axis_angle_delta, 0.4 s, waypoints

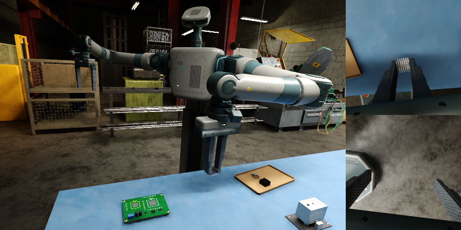R 405 -545 229, 0 0 -100, 0 -100 0, 128. L 610 331 83, -1 0 -100, 78 -62 -1, 24. Camera 1129 471 392, -84 -47 -26, -50 86 5

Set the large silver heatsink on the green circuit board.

right position: 0.0 0.0 0.0; rotation: 0.83 -0.11 -0.55 0.1
left position: 13.7 -10.7 -1.1; rotation: 0.03 -0.21 -0.98 2.3; gripper: 0.1
